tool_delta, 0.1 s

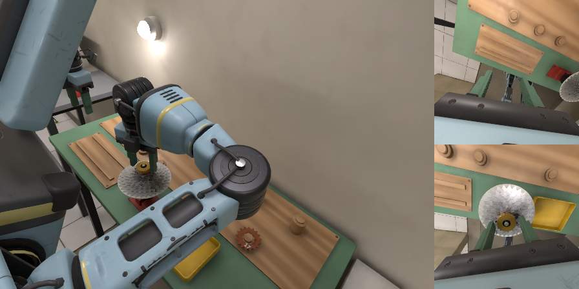R -155 482 494, 1 100 0, 94 0 -33, 51. L -385 431 683, 1 100 0, 83 -1 -55, 60. Base. Camera 652, 6 62 78, 100 -10 0

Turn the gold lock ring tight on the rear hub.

R500500500500500500475 L500500500
